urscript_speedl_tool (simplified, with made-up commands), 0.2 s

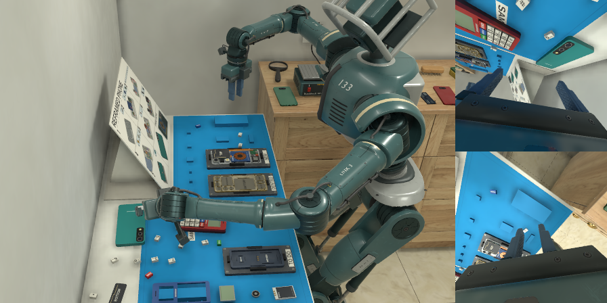R 53 901 1640, 0 100 0, 65 0 76, 30. L -148 930 1074, -25 64 73, -95 0 -32, 110. Base. Camera 1032, 2 57 82, 100 -3 0

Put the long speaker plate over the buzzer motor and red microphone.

right: speedl(in_tool([0.000, 0.000, 0.000, 0.00, 0.00, 0.00]), a=5)
right: rq_move(184)
left: speedl(in_tool([0.100, 0.021, -0.023, 0.24, 1.05, 0.73]), a=5)
left: rq_move(0)
set_base([0.000, 0.000, 0.00])
